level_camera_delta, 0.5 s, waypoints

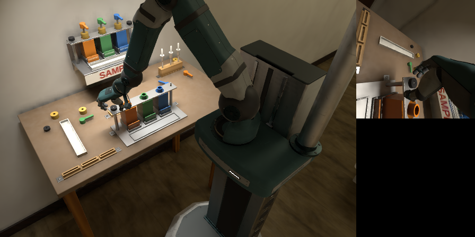R -258 740 870, 4 95 32, -99 0 13, 52, tips 15 13 124, 21 80 125, 4 80 125. Base. Camera 1720, 1 67 74, 100 -2 0

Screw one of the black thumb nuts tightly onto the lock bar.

R500500500500500500487t500506500i500493500m500492500 B500500500
